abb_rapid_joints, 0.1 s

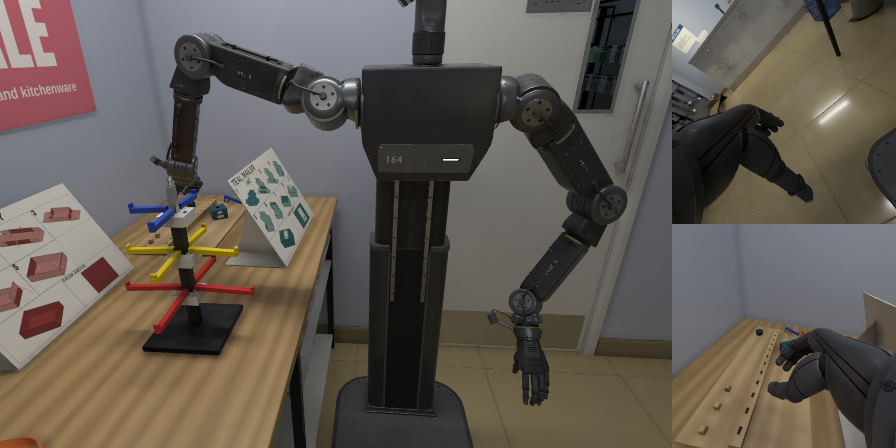R joints 24 117 -120 96 65 -43 -154, -158 -700 993, -20 -56 -80, -98 18 12, 23, tips 13 21 105, 20 57 106, 5 57 105, -8 34 55, -18 33 50. L joints -14 46 -67 82 -58 -39 123, 173 268 621, -1 0 -100, -100 0 1, 81, tips 13 10 103, 18 -89 104, 3 -90 105, -11 -90 102, -24 -88 86. Torso joints 823. Base. Camera 968 -106 1386, -91 -9 -39, -9 100 -2
T_ROB_R: MoveAbsJ [24.0,117.0,-120.0,96.2,65.4,-42.8,-153.6], vmax, fine, tool0;
T_ROB_R: g_MoveTo 23.2;
T_ROB_R: Set_thumb [12.8,21.4,104.8];
T_ROB_R: Set_index [19.5,57.1,105.6];
T_ROB_R: Set_middle [5.1,57.4,105.1];
T_ROB_R: Set_ring [-8.5,33.5,55.0];
T_ROB_R: Set_little [-18.2,32.6,49.6];
T_ROB_L: MoveAbsJ [-14.1,46.2,-67.2,82.1,-58.4,-39.4,122.9], vmax, fine, tool0;
T_ROB_L: g_MoveTo 80.6;
T_ROB_L: Set_thumb [12.6,10.4,103.3];
T_ROB_L: Set_index [17.7,-89.0,104.3];
T_ROB_L: Set_middle [3.4,-89.5,105.3];
T_ROB_L: Set_ring [-10.6,-90.1,102.1];
T_ROB_L: Set_little [-23.7,-87.9,85.7];
Set_torso [822.6];
Set_base [0.0,0.0,0.0];

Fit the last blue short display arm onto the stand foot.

T_ROB_R: MoveAbsJ [24.1,117.0,-120.3,96.1,65.3,-42.5,-153.5], vmax, fine, tool0;
T_ROB_R: g_MoveTo 23.7;
T_ROB_R: Set_thumb [13.0,21.4,104.8];
T_ROB_R: Set_index [18.7,57.2,105.8];
T_ROB_R: Set_middle [4.6,57.5,105.3];
T_ROB_R: Set_ring [-8.3,33.7,55.7];
T_ROB_R: Set_little [-18.0,32.7,49.6];
T_ROB_L: MoveAbsJ [-14.3,46.2,-67.2,82.2,-58.7,-39.5,123.2], vmax, fine, tool0;
T_ROB_L: Set_thumb [12.6,10.3,103.3];
Set_base [-27.8,0.0,0.0];
